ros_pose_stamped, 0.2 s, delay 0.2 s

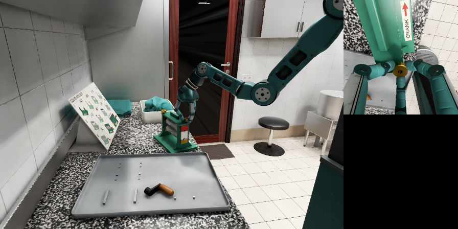R 419 364 1005, 0 0 -100, -38 -92 0, 23, tips 0 -21 152, 17 10 151, -17 10 151. Base. Camera -486 631 1358, 92 -20 -33, -21 -98 1
pose: {position: {x: 0.4193, y: 0.3638, z: 1.0047}, orientation: {x: 0.981, y: -0.196, z: -0.001, w: 0.001}}
gripper: {position: 0.0231}
thumb: {thumb_x: 0.0000, thumb_y: -0.0209, thumb_z: 0.1516}
index: {index_x: 0.0167, index_y: 0.0096, index_z: 0.1513}
middle: {middle_x: -0.0168, middle_y: 0.0097, middle_z: 0.1509}
base: {forward: 0.0000, left: 0.0000, turn_left: 0.000}

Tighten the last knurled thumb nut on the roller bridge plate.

pose: {position: {x: 0.4205, y: 0.3646, z: 1.0056}, orientation: {x: 0.970, y: -0.243, z: -0.001, w: 0.001}}
gripper: {position: 0.0084}
thumb: {thumb_x: 0.0000, thumb_y: -0.0127, thumb_z: 0.1480}
index: {index_x: 0.0068, index_y: 0.0037, index_z: 0.1463}
middle: {middle_x: -0.0074, middle_y: 0.0037, middle_z: 0.1459}
base: {forward: 0.0002, left: 0.0000, turn_left: 0.000}
